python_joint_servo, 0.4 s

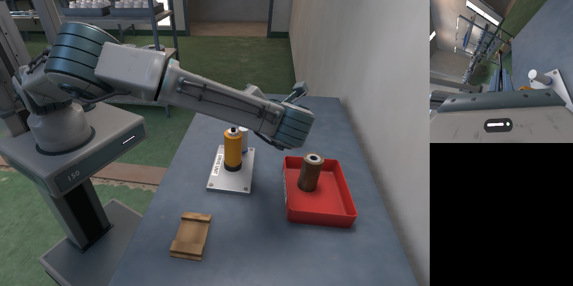R joints 14 64 49 71 23 96 -61, 523 252 218, -75 62 -25, 52 30 -80, 5. Torso joints 500. Camera 792 -283 523, -45 67 -59, 84 54 -3
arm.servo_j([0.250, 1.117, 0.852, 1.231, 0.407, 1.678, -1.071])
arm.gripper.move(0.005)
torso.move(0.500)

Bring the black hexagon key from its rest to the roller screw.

arm.servo_j([0.251, 1.134, 0.844, 1.231, 0.395, 1.669, -1.089])
arm.gripper.move(0.000)
